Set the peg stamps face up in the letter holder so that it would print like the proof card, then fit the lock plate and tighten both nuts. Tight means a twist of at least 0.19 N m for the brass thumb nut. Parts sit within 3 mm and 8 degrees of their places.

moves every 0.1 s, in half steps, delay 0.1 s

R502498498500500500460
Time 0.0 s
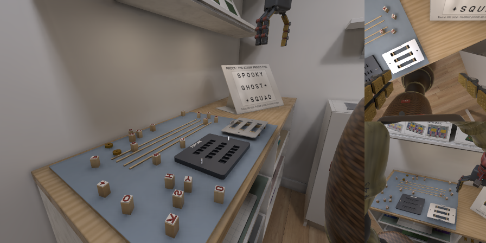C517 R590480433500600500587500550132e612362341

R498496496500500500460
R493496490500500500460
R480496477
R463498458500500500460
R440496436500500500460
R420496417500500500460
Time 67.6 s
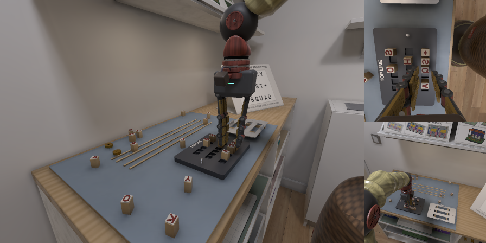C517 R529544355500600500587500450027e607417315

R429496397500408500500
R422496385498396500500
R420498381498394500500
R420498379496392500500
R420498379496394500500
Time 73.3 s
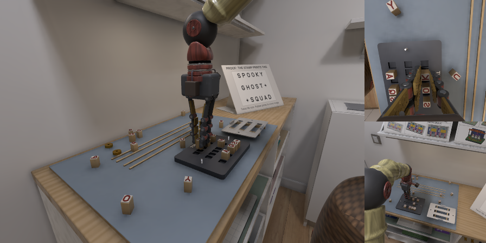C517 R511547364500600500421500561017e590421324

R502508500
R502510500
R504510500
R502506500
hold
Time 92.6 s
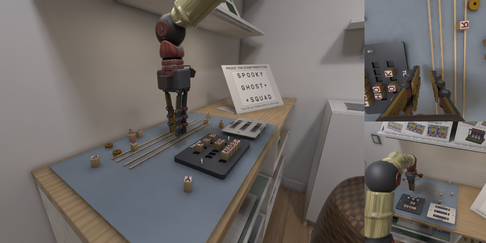C517 R487543382502600499425502566022e570430336

R377496576502506504500
R387496572
R400498563502504504500
R427502547
R452504531
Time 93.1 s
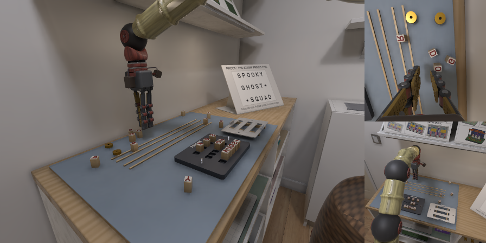C517 R460544399501600499427501568022e549448349

R477502514
hold
hold
hold
R502498500500502500500
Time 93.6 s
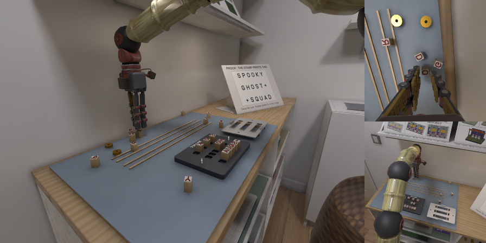C517 R457545401500600500427500568022e547451350

hold
hold
R504504500500500500504
R504510498
R504518498
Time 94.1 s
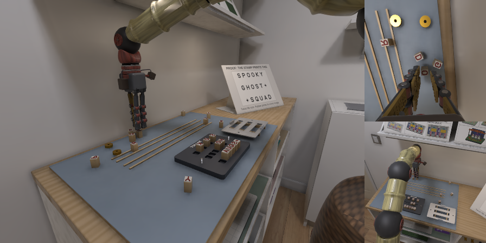C517 R457547401500600500428500569022e546451350

R504520498500502500500
R504518500
R504514500500502502485
R502510500
R504506498
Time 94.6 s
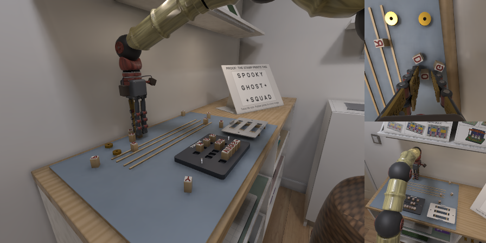C517 R457552401500600500429500570026e546453351

hold
hold
R502496500
hold
hold
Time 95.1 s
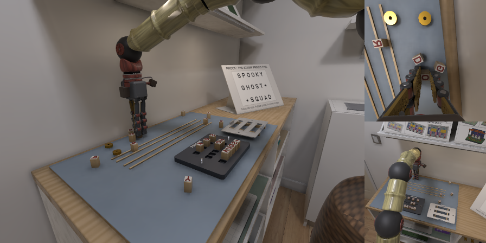C517 R457552401500600500429500570017e545453351

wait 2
R504488498
R504480498
R508462495
R517448491500498500500
R541444477
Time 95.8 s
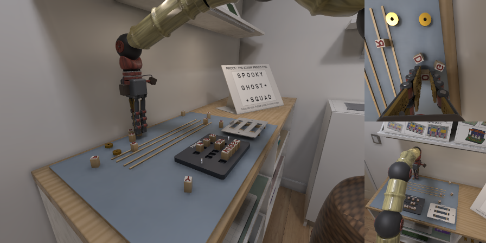C517 R457548401500600500429500570017e548450350

R568454461500496500500
R598474443500494498500
R620486432500494498500
R633496425498494498500
R635496425498492498500
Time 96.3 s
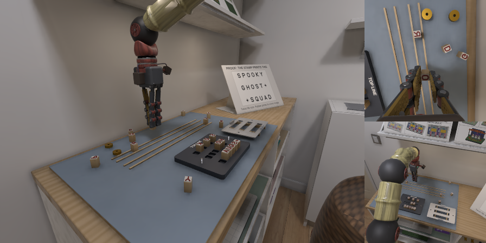C517 R478541388499600501426499567017e568432338

R635496425498492498500
R629498427500492496500
R610502437498494496500
R585508450498496498500
R554516470498498498500
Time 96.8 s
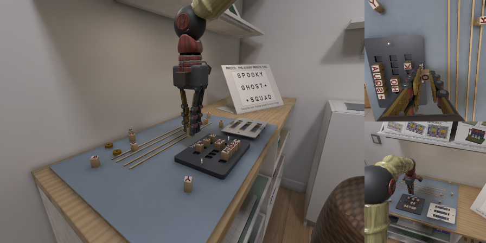C517 R509541371499600501422499562017e591421325

R529520486
R512514495
R506506498
hold
hold
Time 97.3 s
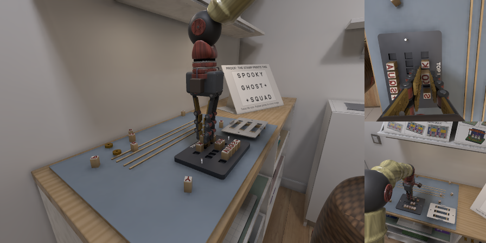C517 R514545368500600500421500562017e593421324

hold
hold
R502498500
R502502500
R502506500
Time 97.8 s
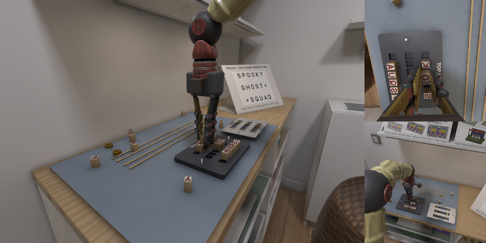C517 R514546368500600500421500562017e592421324

R502508500
R500508500
R500508500
R500508500
R502508500
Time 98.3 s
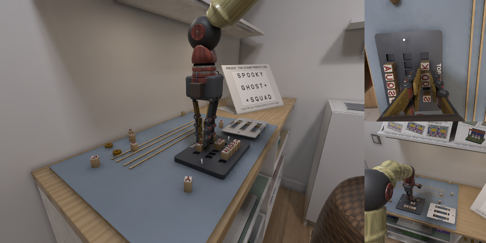C517 R514548368500600500421500562017e591422325

R502508500
R502508500
R502504500
R502500500
R502496500
hold
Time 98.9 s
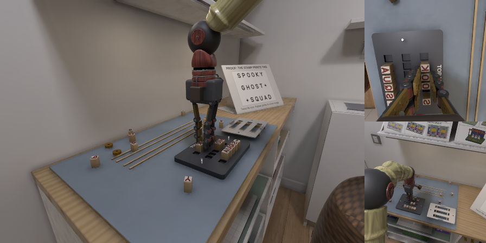C517 R514550368500600500421500562017e590422325

hold
hold
hold
hold
R502498500500500500510
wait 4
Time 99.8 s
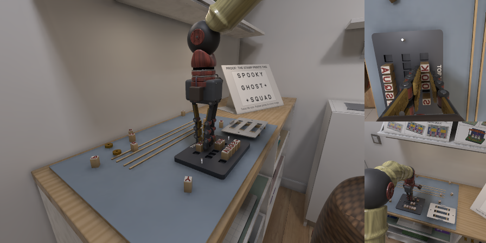C517 R513550368500600500421501562027e590422326

hold
hold
hold
R504490500
R504482500
R504468504
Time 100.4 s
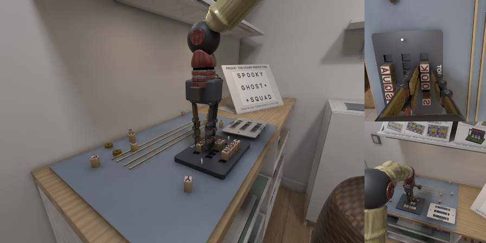C517 R514549368500600500421500562027e590422325

R505462514500504500500
R509468538500510500500
R514482563500516500500
R520492593500524500500
R526494613502530500500
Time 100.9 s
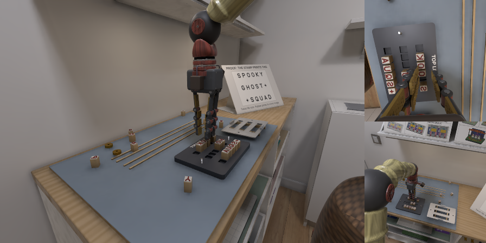C517 R515543377500600500426500568027e591422329

R528496624502534500500
R529496628502536500500
R529498630502536500500
R529498630502536500500
R529498630502536500500
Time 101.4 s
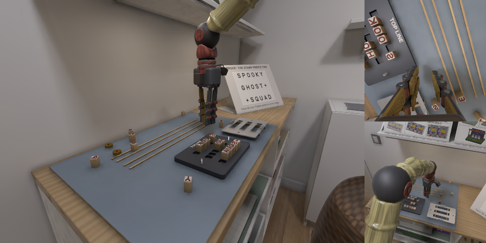C517 R523543412500600499452501588027e587427344

R529496630502536500500
R529498630504534500500
R527496631504534500500
R526498621502532500500
R523500609502530500500
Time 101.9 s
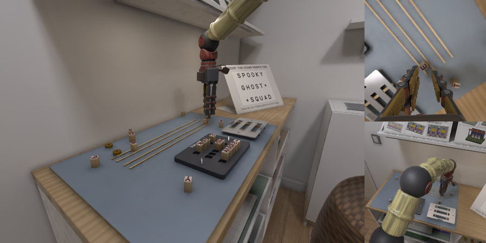C517 R529543445500600499480501598027e584436363

R519504579504522500500
R513504551504516500500
R506502524
R503500510
hold
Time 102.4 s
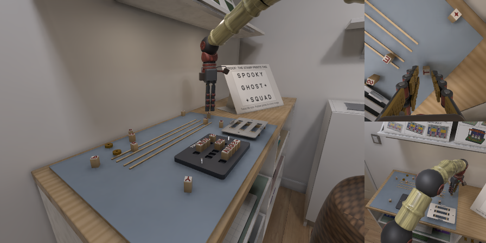C517 R532545458500600500492500600027e583441371

hold
hold
R504504500
R504512500
R504520498
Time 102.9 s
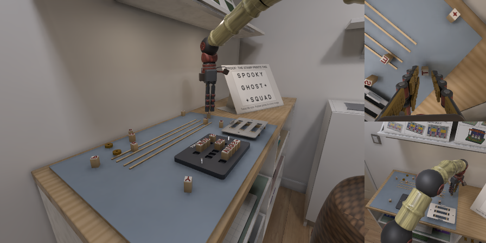C517 R532546458500600500492500600028e582441372

R502520498
R502518498
R502514500500500500484
R504510500
R502506500
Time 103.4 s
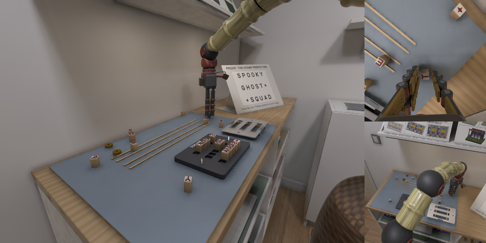C517 R532552458501600500492500600027e582443373

hold
hold
hold
hold
hold
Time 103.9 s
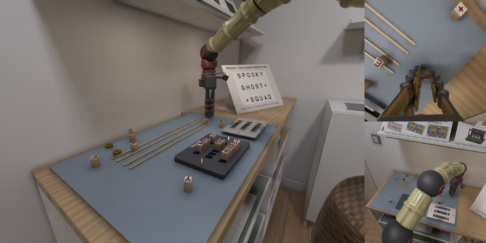C517 R532552458500600500492500600017e582443373

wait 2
R504490500
R504480498
R502462494500504502500
R501448484500510500500
R497448460500526500500
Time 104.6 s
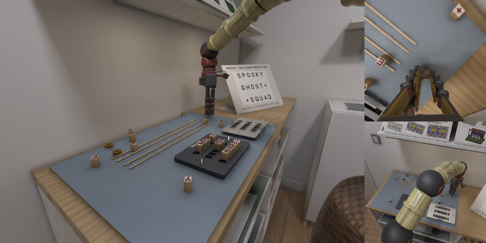C517 R532546457500600500495500600017e583441371

R493458432500544500500
R489476400500564500500
R486486381500578500500
R485496369500586500500
R485496365498588500500
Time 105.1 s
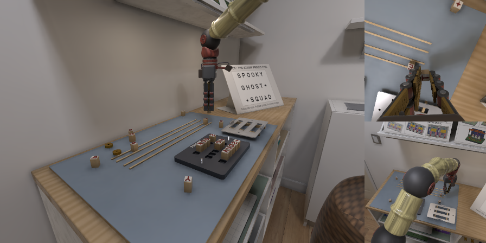C517 R529541435500600501542499591017e586430353

R487498363498590500500
R485498365498592502500
R485498365498592502500
R485496363498590502500
R485496363498590502500
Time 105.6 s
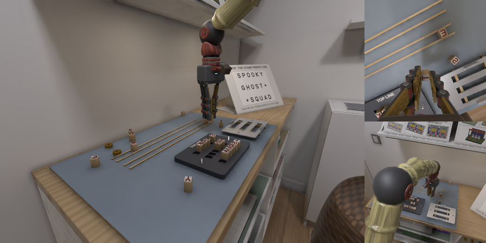C517 R524541398500600502596499526017e592422334

R485498363498592502500
R483498367496590502500
R483498373496586500500
R489502391496572500500
R492508412498558500500
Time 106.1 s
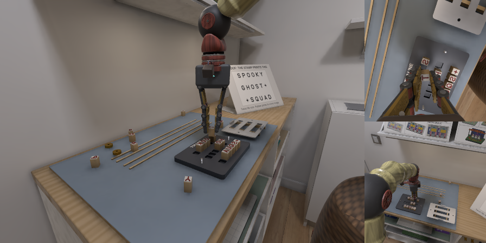C517 R519541366501600501589500454017e599419321

R494516444498538502500
R498520472498520502500
R499514490
R502504498498502500500
hold
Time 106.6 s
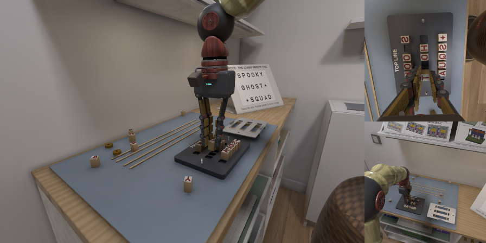C517 R518545358500600500579500439017e598419319

hold
hold
R502500498
R502504498
R502508500
R502508500
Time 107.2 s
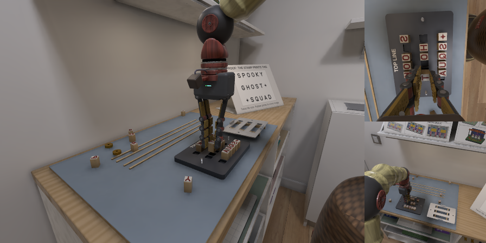C517 R518546358500600500579500439017e598420320

R504510500
R504510498
R504510498
R502508500
R502508500
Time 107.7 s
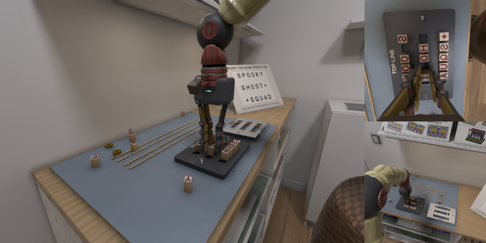C517 R518550358500600500579500439017e596420320

R502504500
hold
hold
R502500500500500500510
R502498500
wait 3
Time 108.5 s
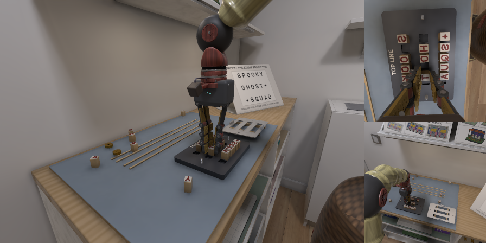C517 R518550358500600500579499439024e596421321

R504496498
hold
hold
R502496500
hold
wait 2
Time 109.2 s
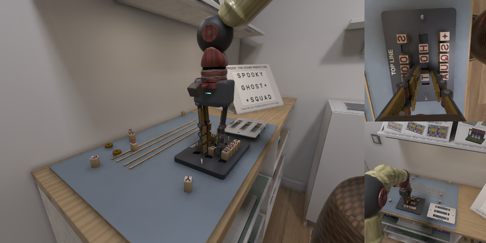C517 R518550358500600500579500439027e596421320

R502490500
R502482500
R502470500
R498464498
R484470497500494500500
R462482497500488500500
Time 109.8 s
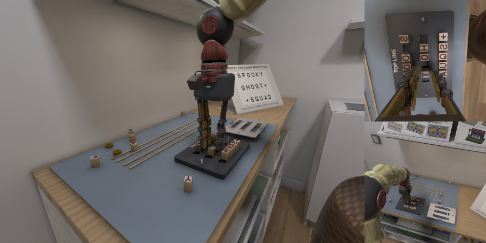C517 R517544358500600500580500440027e598419319

R427492495500480500500
R395496493500472500500
R371498489500464500500
R357498488500462502500
R353496488500460502500
